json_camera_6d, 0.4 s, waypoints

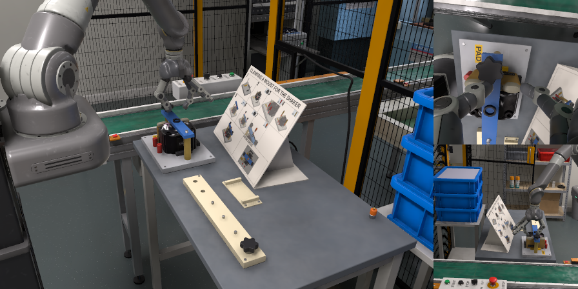R -146 -144 1433, -1 89 46, 88 -21 42, 43, tips 0 -33 175, 30 122 159, 0 34 178, -30 124 157. Camera 1489, 1 -89 -46
{"arm": {"position": [-0.146, -0.144, 1.433], "rotation": [-0.466, -0.414, 0.782, 0.885, -0.212, 0.415], "gripper": 0.043, "thumb": [0.000, -0.033, 0.175], "index": [0.030, 0.122, 0.159], "middle": [0.000, 0.034, 0.178], "ring": [-0.030, 0.124, 0.157]}}

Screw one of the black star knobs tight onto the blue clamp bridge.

{"arm": {"position": [-0.181, -0.151, 1.446], "rotation": [-0.805, -0.281, 0.523, 0.594, -0.366, 0.717], "gripper": 0.050, "thumb": [0.000, -0.039, 0.176], "index": [0.030, 0.126, 0.155], "middle": [0.000, 0.034, 0.178], "ring": [-0.030, 0.124, 0.158]}}
